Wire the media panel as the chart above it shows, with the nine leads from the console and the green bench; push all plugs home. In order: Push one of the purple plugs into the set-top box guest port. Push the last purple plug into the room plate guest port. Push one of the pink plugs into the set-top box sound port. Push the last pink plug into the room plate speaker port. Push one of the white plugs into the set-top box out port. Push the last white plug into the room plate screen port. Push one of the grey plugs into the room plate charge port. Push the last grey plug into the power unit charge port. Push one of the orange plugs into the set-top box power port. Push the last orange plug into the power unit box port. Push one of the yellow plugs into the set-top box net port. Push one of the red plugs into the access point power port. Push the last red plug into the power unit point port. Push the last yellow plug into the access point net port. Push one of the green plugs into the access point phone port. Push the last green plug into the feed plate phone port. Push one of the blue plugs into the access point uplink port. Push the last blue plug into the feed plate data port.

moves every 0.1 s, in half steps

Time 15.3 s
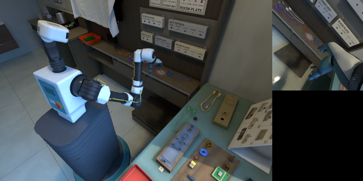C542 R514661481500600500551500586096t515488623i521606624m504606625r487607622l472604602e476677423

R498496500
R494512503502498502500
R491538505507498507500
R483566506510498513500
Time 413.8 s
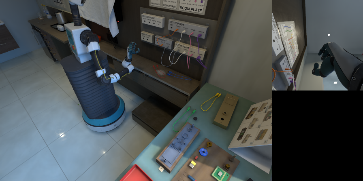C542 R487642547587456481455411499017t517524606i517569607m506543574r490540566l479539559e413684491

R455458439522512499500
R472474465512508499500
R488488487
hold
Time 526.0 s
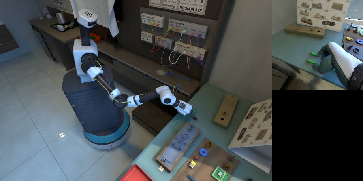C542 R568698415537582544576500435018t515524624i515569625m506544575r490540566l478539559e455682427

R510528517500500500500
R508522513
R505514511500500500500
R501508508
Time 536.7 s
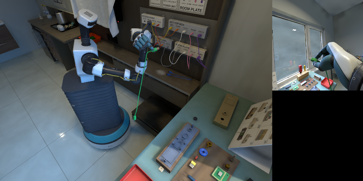C542 R508585423556538427464432437002t516533625i516556626m507545564r490542557l478541552e481662469

R493494511498500498500 B491523532
B487532544
B483540554
B480547562
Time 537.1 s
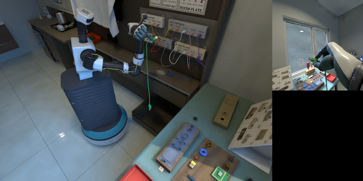C542 R509585457567537435473431433002t516533625i516556626m507545564r490542557l478541552e476662495

B478551569
B476554574
B475555575
Rt501509497i501493498 B476554574
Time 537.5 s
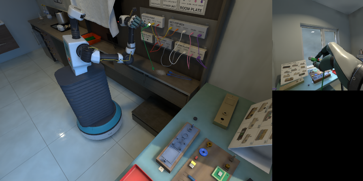C542 R501585507579536451488431429002t516533625i516556626m507545564r490542557l478541552e462662536

B477551572
B478548567
B481543559
B485537549
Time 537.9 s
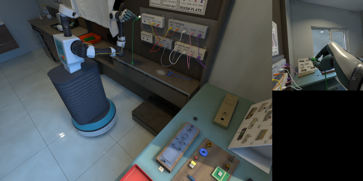C542 R486584547587536468502431427001t516534624i516557626m507545564r490542557l478541552e441663569

B489528538
B492519526
B496509513
hold
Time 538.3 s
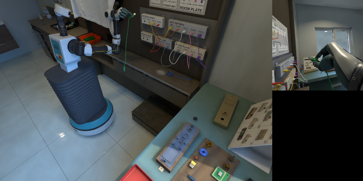C542 R478584561589536473507431428001t516534624i516557626m507545564r490542557l478541552e430663582

Rt501507498
Ri501491497
hold
hold
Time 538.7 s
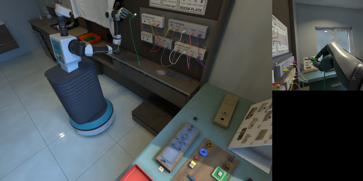C542 R480585560589537473507431428002t516534624i516557626m507545564r490542557l478541552e430663582

hold
hold
hold
hold
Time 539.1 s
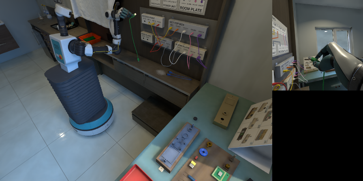C542 R480585560589537474507431428002t517534624i516557626m507545564r490542557l478541552e430662582

hold
hold
hold
hold
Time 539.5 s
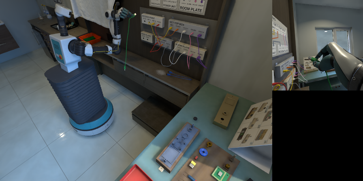C542 R479585560589537473507431428002t517534624i516557626m507545564r490542557l478541552e430662582

hold
hold
hold
hold
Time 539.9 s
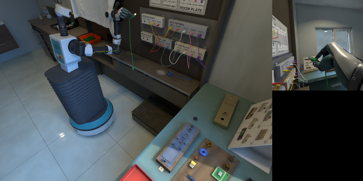C542 R479585560589537473507431428002t517534624i516557626m507545564r490542557l478541552e430662582

hold
hold
hold
hold
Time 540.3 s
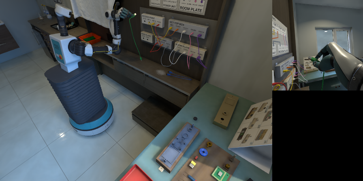C542 R479585560589537473507431428002t517534624i516557626m507545564r490542557l478541552e430662582

hold
Rt499507498
hold
hold
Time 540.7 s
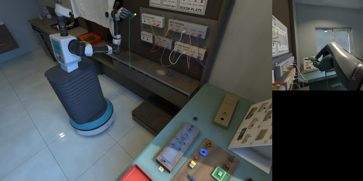C542 R479585560589537473507431428002t516534624i516557626m507545564r490542557l478541552e430662582

hold
hold
hold
hold
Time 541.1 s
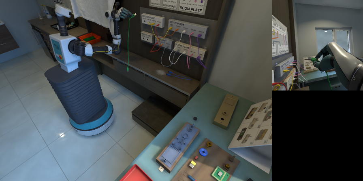C542 R479585560589537473507431428002t516534624i516557626m507545564r490542557l478541552e430662582

hold
hold
hold
hold
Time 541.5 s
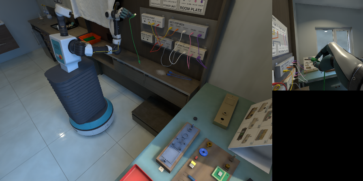C542 R479585560589537473507431428002t516534624i516557626m507545564r490542557l478541552e430662582

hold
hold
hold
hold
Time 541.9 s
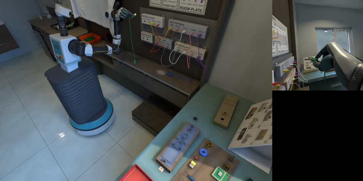C542 R479585560589537473507431428002t516534624i516557626m507545564r490542557l478541552e430662582

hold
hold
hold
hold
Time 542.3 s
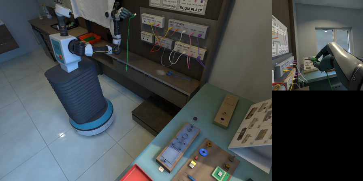C542 R479585560589537473507431428002t515534624i516557626m507545564r490542557l478541552e430662582

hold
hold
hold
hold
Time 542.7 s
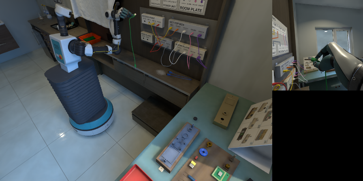C542 R479585560589537473507431428002t515534624i516557626m507545564r490542557l478541552e430662582

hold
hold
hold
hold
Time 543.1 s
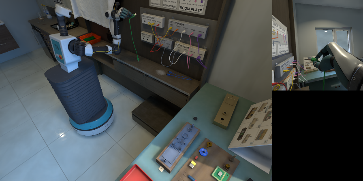C542 R479585560589537473507431428002t515534624i516557626m507545564r490542557l478541552e430662582

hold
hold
R520498518488498497500t501507498
R545500539471496495500
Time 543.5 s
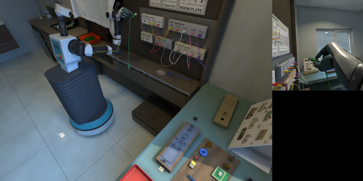C542 R482585562590534472507427432002t516534624i516556626m507545564r490542557l478541552e430663582

R562510563459492493500
R559520580452488487500t501508498
R552532589450484482500t502510497i502490496
R544542588449480478500t501512497i502488496m500500499r500501499
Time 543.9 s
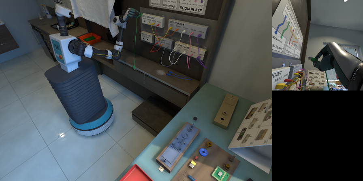C542 R495589579595516471503408460002t516534624i516556625m507545564r490542557l478541552e428674576

R537554578449480480500t501513496i502487495
R534566569450482486500t501515495i502486495l500500499
R526570549459486493500t501516495i503484494r500500499
R520570536472490497500
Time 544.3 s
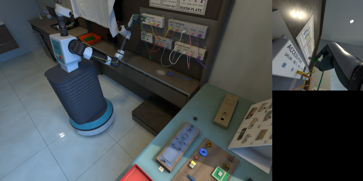C542 R502603592598500480498400491001t516534624i516556626m507545563r490543556l478541551e425687563

R515560522484494498500t501513496i502486495
R512550519494498499500t500509498i501491497m500500499
R512532515t500507498i501492498m499500500
R510516513m500500501r500500501l501500501
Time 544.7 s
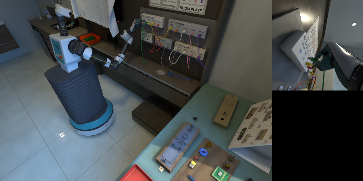C542 R505613596598499481498400496002t516534625i516556626m506545563r490543556l478541551e423691558

R505504507
hold
hold
hold
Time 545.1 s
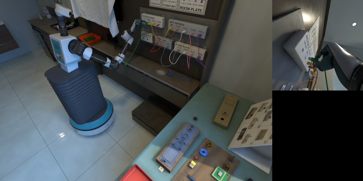C542 R506613596598499481498400495002t516534625i516556626m507545564r490543557l479541552e423691558

hold
hold
hold
hold
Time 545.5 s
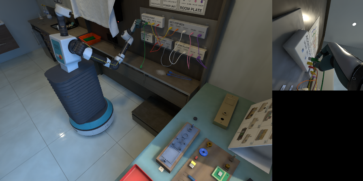C542 R506613596598499481498400495002t516534625i516556626m507545564r490543557l479541552e423691558

hold
hold
R498496504494502501500
R501496506490502501500
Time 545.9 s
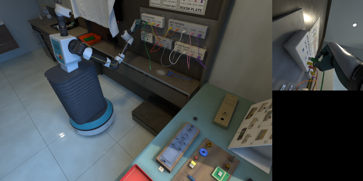C542 R506613597598499481498400498002t516534625i516556626m507545564r490543557l479541552e423691559

R503496508488504501500
R503496506488504501500
R500496504492502499500
hold
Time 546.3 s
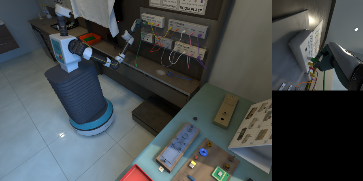C542 R507613598598497479498400505002t516534625i516556626m507545564r490543557l479541552e424691559

R496496500
R496496500
hold
hold
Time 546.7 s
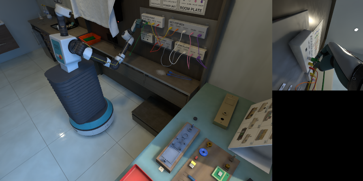C542 R507613598598497479498400505002t516534625i516556626m507545564r490543557l479541552e424691559

hold
hold
hold
hold
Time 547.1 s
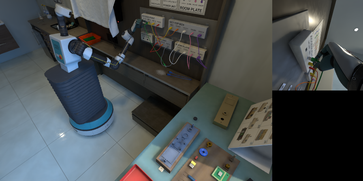C542 R507613598598497479498400505002t516534625i516556626m507545564r490543557l479541552e424691559

hold
hold
R498496500
R500496502500498500500
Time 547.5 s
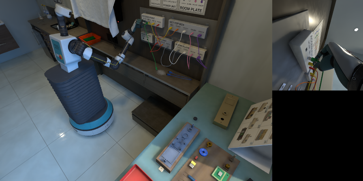C542 R508613598598497479498400505002t516534625i516556626m507545564r490543557l479541552e424691559

R500496504
R500496504
R500496504
R500496504
